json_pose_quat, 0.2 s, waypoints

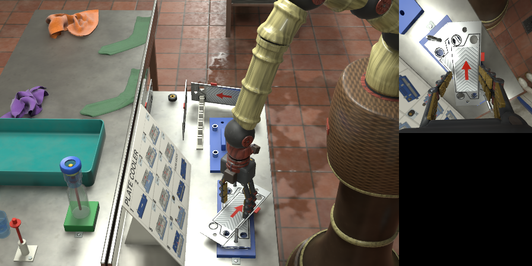R 489 325 919, 0 0 -100, -85 52 0, 73. Base. Camera 467 1456 2160, 9 -76 -65, -99 -10 -1
{"arm": {"position": [0.489, 0.325, 0.919], "rotation": [0.001, -0.490, 0.872, 0.000], "gripper": 0.073}, "base": [0.000, 0.000, 0.000]}

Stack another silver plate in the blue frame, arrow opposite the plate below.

{"arm": {"position": [0.489, 0.325, 0.918], "rotation": [0.003, -0.491, 0.871, -0.005], "gripper": 0.102}}
